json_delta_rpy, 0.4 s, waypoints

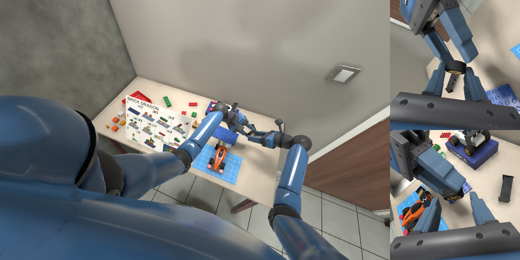R 614 -82 132, 26 75 -61, 86 -47 -21, 56. L 628 -52 137, 20 -76 -62, -52 45 -73, 37. Base. Camera 95 29 837, 50 23 -83, 41 -91 0

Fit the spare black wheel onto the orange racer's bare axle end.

{"right": {"position": {"x": 3.9, "y": 7.0, "z": 1.2}, "rotation": {"roll": -0.2, "pitch": -0.1, "yaw": 0.2}}, "left": {"position": {"x": 0.0, "y": -0.1, "z": 0.0}, "grip": 0.01}, "base": {"forward": 0.0, "left": -0.1, "turn_left": 0.0}}
